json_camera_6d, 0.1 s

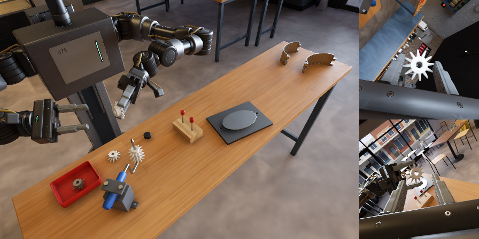R -264 -7 608, 99 -12 11, 16 92 -35, 47. L -170 -30 644, -26 76 -59, 34 -50 -79, 53. Camera 747, -5 -69 -72
{"right": {"position": [-0.264, -0.007, 0.608], "rotation": [0.062, -0.363, -0.930, 0.156, 0.923, -0.350], "gripper": 0.047}, "left": {"position": [-0.170, -0.030, 0.644], "rotation": [0.904, 0.407, 0.134, 0.343, -0.502, -0.794], "gripper": 0.053}}

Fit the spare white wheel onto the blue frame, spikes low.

{"right": {"position": [-0.252, -0.018, 0.604], "rotation": [0.024, -0.308, -0.951, 0.307, 0.908, -0.287], "gripper": 0.047}, "left": {"position": [-0.185, -0.043, 0.644], "rotation": [0.831, 0.521, 0.197, 0.468, -0.463, -0.753], "gripper": 0.047}}
